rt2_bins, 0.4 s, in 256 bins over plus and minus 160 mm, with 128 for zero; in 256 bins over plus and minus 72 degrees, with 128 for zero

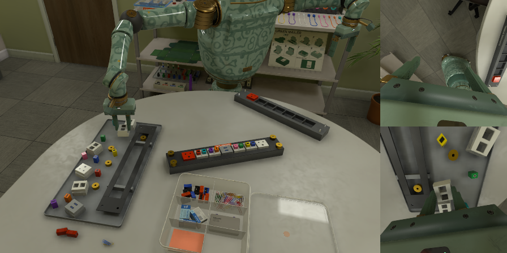R 272 -707 61, -1 0 -100, -48 -88 0, 36. L 434 293 234, 0 0 -100, 0 -100 0, 110. Base. Camera 1196 -938 763, -69 40 -61, 50 87 1

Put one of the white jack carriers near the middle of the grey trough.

0 179 167 161 128 128 134 195 128 128 128 128 128 128 0 128 128 128
